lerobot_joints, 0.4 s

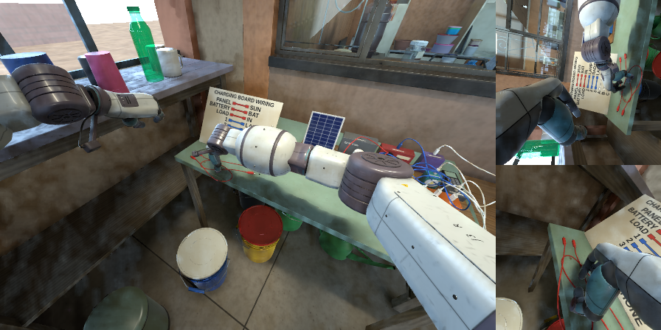R joints 104 5 -89 73 47 -57 49, 834 244 20, 1 0 -100, 88 47 1, 9, tips 24 37 133, 26 79 135, 9 54 93. L joints 145 84 -112 126 50 -42 -2, 715 403 305, 61 39 -69, -63 76 -13, 12, tips 22 -35 153, 23 -81 155, 8 -54 93. Torso joints 405. Base. Camera 230 11 583, 74 10 -66, 14 -99 0
{"right_j1.pos": 103.5, "right_j2.pos": 5.5, "right_j3.pos": -89.2, "right_j4.pos": 72.6, "right_j5.pos": 46.7, "right_j6.pos": -57.2, "right_j7.pos": 49.5, "right_grip.pos": 8, "right_thumb_x.pos": 24.3, "right_thumb_y.pos": 36.8, "right_thumb_z.pos": 133.2, "right_index_x.pos": 26.2, "right_index_y.pos": 79.1, "right_index_z.pos": 135.3, "right_middle_x.pos": 8.7, "right_middle_y.pos": 54.0, "right_middle_z.pos": 93.1, "left_j1.pos": 144.7, "left_j2.pos": 83.6, "left_j3.pos": -111.8, "left_j4.pos": 125.8, "left_j5.pos": 49.9, "left_j6.pos": -42.1, "left_j7.pos": -1.9, "left_grip.pos": 10, "left_thumb_x.pos": 21.6, "left_thumb_y.pos": -35.4, "left_thumb_z.pos": 153.1, "left_index_x.pos": 23.1, "left_index_y.pos": -80.5, "left_index_z.pos": 154.6, "left_middle_x.pos": 8.3, "left_middle_y.pos": -54.0, "left_middle_z.pos": 93.0, "t1.pos": 404.7, "forward.pos": 0.0, "left.pos": 0.0, "turn_left.pos": 0.0}

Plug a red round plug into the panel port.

{"right_j1.pos": 102.6, "right_j2.pos": 5.2, "right_j3.pos": -90.5, "right_j4.pos": 71.5, "right_j5.pos": 45.4, "right_j6.pos": -55.4, "right_j7.pos": 50.4, "right_grip.pos": 8, "right_thumb_x.pos": 24.2, "right_thumb_y.pos": 37.0, "right_thumb_z.pos": 133.2, "right_index_x.pos": 25.8, "right_index_y.pos": 78.9, "right_index_z.pos": 134.9, "right_middle_x.pos": 7.9, "right_middle_y.pos": 54.0, "right_middle_z.pos": 92.7, "left_j1.pos": 144.7, "left_j2.pos": 83.6, "left_j3.pos": -111.8, "left_j4.pos": 125.8, "left_j5.pos": 50.0, "left_j6.pos": -42.2, "left_j7.pos": -1.9, "left_grip.pos": 10, "left_thumb_x.pos": 21.6, "left_thumb_y.pos": -35.4, "left_thumb_z.pos": 153.1, "left_index_x.pos": 23.6, "left_index_y.pos": -81.1, "left_index_z.pos": 154.6, "left_middle_x.pos": 8.0, "left_middle_y.pos": -54.3, "left_middle_z.pos": 92.7, "t1.pos": 404.5, "forward.pos": 0.1, "left.pos": 0.1, "turn_left.pos": 0.0}
